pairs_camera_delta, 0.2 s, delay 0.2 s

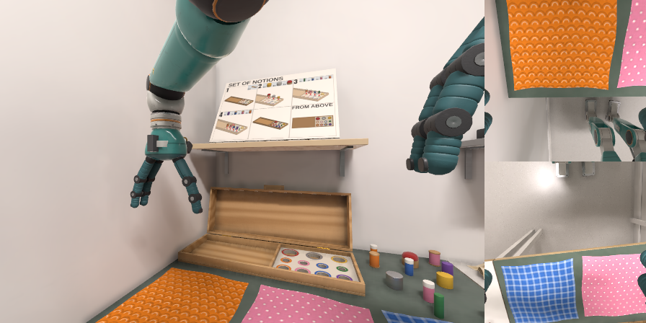R 188 -7 106, 0 100 0, -92 0 40, 126, tips 0 -75 146, 12 74 147, -12 74 147. L -154 83 425, 0 100 0, 92 0 -40, 126, tips 0 75 145, 12 -74 147, -12 -74 147. Base. Head 23 0. Camera 328, 0 -100 0

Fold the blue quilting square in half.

R: position x=+10 y=+13 z=+1 rotation rx=+0.0 ry=-6.2 rz=+0.0 grip=-19 thumb thumb_x=+0 thumb_y=+12 thumb_z=+0 index index_x=+0 index_y=-12 index_z=+0 middle middle_x=+0 middle_y=-12 middle_z=+0 | L: position x=+8 y=+2 z=-5 rotation rx=+0.0 ry=+3.6 rz=+0.0 grip=-19 thumb thumb_x=+0 thumb_y=-12 thumb_z=+0 index index_x=+0 index_y=+14 index_z=+0 middle middle_x=+0 middle_y=+14 middle_z=+0 | head pan=+0.0 tilt=-0.2
